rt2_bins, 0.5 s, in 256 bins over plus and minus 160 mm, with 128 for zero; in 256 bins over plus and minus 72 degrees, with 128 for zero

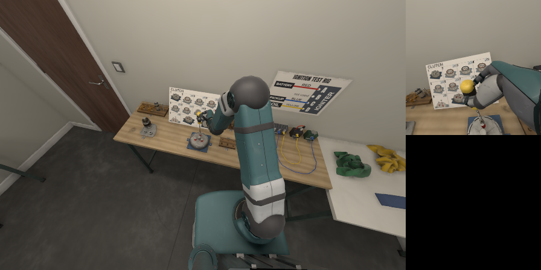R 636 203 280, 42 69 -58, 86 -52 0, 16, tips 16 23 124, 15 67 125, 6 40 64. Base. Head 1 54. Camera 13 174 925, 59 1 -81, 2 -100 0

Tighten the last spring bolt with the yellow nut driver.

0 128 128 128 126 127 129 137 128 115 128 128 144 128 128 130 134 128 128 128 128 128
